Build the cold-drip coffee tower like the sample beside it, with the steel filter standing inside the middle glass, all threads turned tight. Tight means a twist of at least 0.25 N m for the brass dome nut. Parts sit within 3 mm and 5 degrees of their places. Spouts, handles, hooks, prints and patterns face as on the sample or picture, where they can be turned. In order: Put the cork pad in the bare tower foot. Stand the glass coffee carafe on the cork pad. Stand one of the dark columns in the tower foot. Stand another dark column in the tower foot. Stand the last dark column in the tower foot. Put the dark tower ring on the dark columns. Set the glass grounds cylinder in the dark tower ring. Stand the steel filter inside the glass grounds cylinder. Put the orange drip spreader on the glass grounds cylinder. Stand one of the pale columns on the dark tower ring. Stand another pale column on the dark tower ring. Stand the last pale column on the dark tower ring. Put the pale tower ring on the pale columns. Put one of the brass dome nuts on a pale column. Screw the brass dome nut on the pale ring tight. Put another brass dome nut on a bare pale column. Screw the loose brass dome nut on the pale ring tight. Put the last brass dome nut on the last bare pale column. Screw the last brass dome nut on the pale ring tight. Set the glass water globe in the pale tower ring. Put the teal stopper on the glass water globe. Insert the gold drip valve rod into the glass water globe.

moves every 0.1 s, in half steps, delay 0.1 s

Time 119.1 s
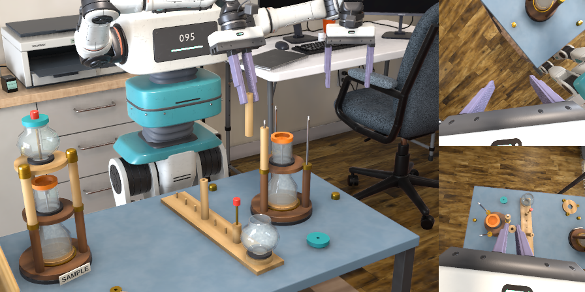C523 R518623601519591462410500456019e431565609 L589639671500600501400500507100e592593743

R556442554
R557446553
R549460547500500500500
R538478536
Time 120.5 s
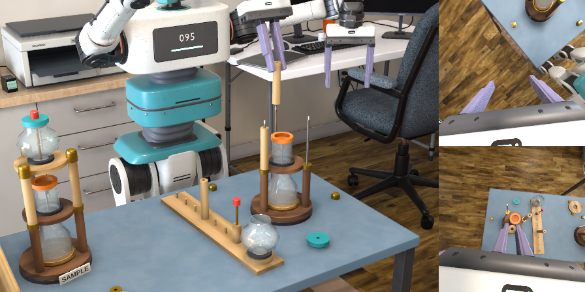C523 R535611617519591462410500456019e450559623 L589639671500600500400500507100e592593743

R500510500
R500510500
R500508500
hold
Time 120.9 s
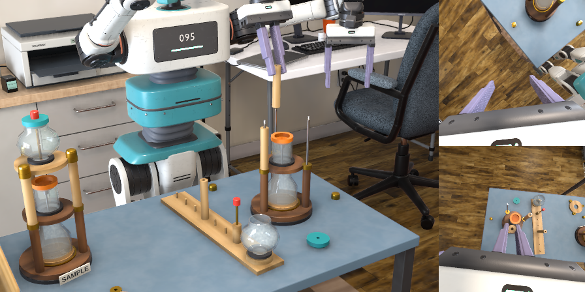C523 R535613617519591462410500456019e450560623 L589639671500600500400500507100e592593743

hold
hold
R500512500
R500528500
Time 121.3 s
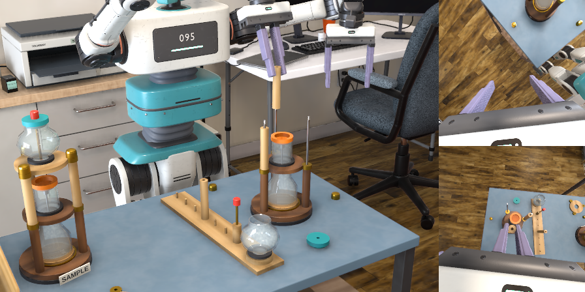C523 R535614617519591462410500456019e450560623 L589639671500600500400500507100e592593743

R500548500
R500562500499500499500
R499568501
R500568500
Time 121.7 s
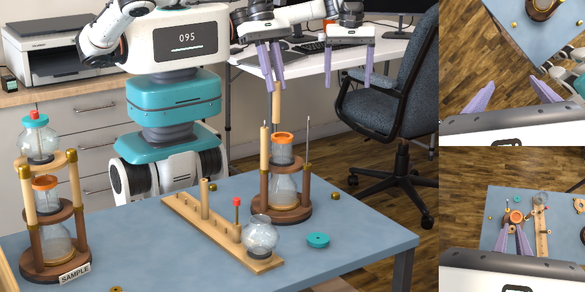C523 R535625617519590462410500456019e450563620 L589639671500600500400500507100e592593743

R500568500
R500566500
R500550500
R500534500
